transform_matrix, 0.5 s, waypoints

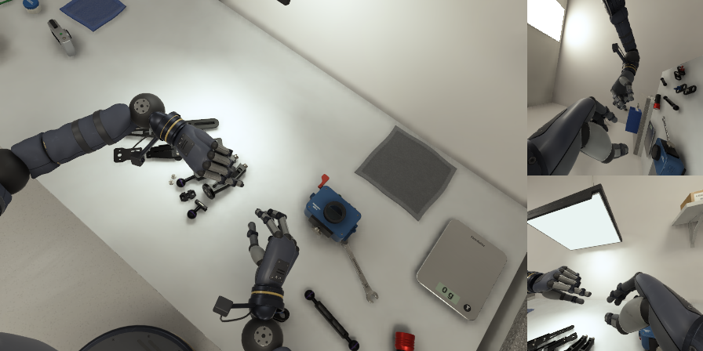R 528 -37 239, 45 76 -46, 80 -13 58, 18, tips 15 30 125, 25 61 128, 6 65 126, -10 41 62, -21 39 57. L 572 70 240, 45 -71 -54, 46 70 -55, 28, tips 15 -18 126, 15 -78 129, 6 -44 72, -10 -41 63, -21 -39 57. Camera 278 -169 1019, 39 22 -90, 63 -77 8
right matrix: -0.384 0.804 0.454 0.528 0.636 -0.126 0.761 -0.037 0.669 0.581 -0.463 0.239; gripper: 0.018; thumb: 0.015 0.030 0.125; index: 0.025 0.061 0.128; middle: 0.006 0.065 0.126; ring: -0.010 0.041 0.062; little: -0.021 0.039 0.057
left matrix: -0.766 0.458 0.451 0.572 0.001 0.702 -0.712 0.070 -0.642 -0.546 -0.538 0.240; gripper: 0.028; thumb: 0.015 -0.018 0.126; index: 0.015 -0.078 0.129; middle: 0.006 -0.044 0.072; ring: -0.010 -0.041 0.063; little: -0.021 -0.039 0.057

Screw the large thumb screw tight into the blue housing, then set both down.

right matrix: -0.615 0.665 0.425 0.517 0.542 -0.035 0.840 -0.090 0.573 0.746 -0.339 0.247; gripper: 0.037; thumb: 0.015 0.021 0.124; index: 0.024 0.074 0.125; middle: 0.006 0.074 0.126; ring: -0.010 0.041 0.065; little: -0.021 0.039 0.059
left matrix: -0.781 0.437 0.446 0.573 -0.005 0.709 -0.705 0.069 -0.624 -0.553 -0.552 0.238; gripper: 0.055; thumb: 0.015 0.001 0.124; index: 0.015 -0.094 0.126; middle: 0.006 -0.044 0.074; ring: -0.010 -0.041 0.066; little: -0.021 -0.039 0.060
